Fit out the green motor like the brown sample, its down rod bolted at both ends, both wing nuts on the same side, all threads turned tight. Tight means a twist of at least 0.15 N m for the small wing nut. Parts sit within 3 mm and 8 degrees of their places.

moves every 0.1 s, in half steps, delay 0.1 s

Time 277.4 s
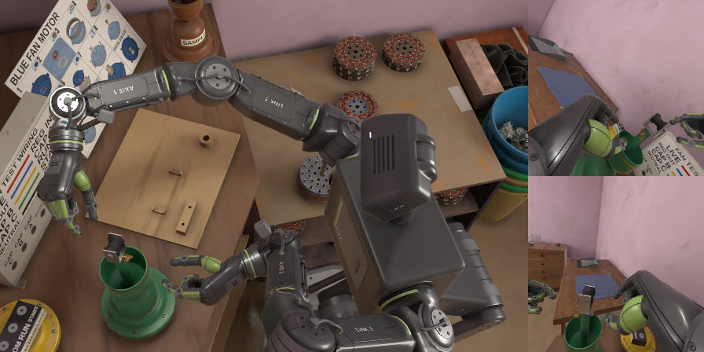C559 R420764381535579449462463416017t515524624i515570626m506543574r490540566l479539560e479752453 L462782363405517527529507596017t515475624i515431625m507457574r490459566l478460559e518736314

R493470512
R498482506
hold
hold
hold
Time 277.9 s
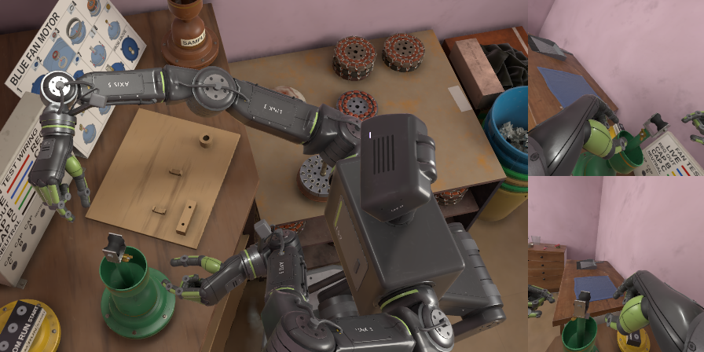C559 R419760383535579449462463415017t515524624i515570626m506543574r490540566l479539560e478752448 L462782363405517527529507596017t515475624i515431625m507457574r490459566l478460559e518736314

hold
R503498500
hold
hold
hold
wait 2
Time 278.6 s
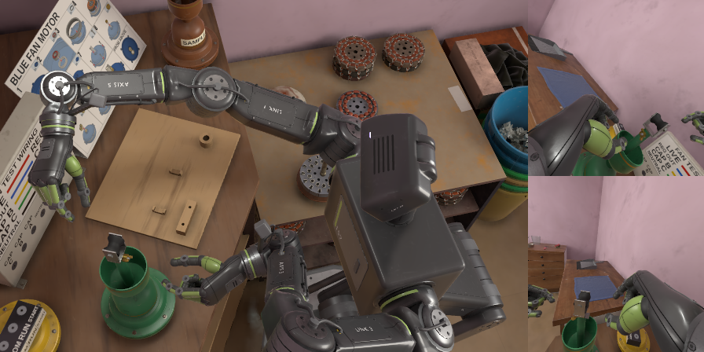C559 R418760383535579450462463415017t515524624i515570626m506543574r490540566l479539560e478752448 L462782362405517527529507596017t515475624i515431625m507457574r490459566l478460559e518736314

hold
hold
hold
hold
hold
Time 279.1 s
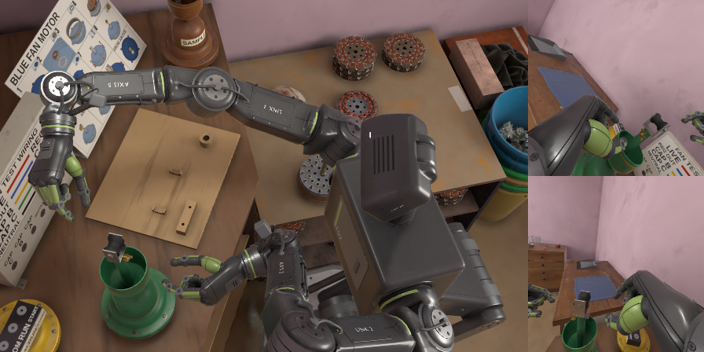C559 R418760383535579450462463415017t515524624i515570626m506543574r490540566l479539560e478752448 L462782362405517527529507596017t515475624i515431625m507457574r490459566l478460559e518736314

done
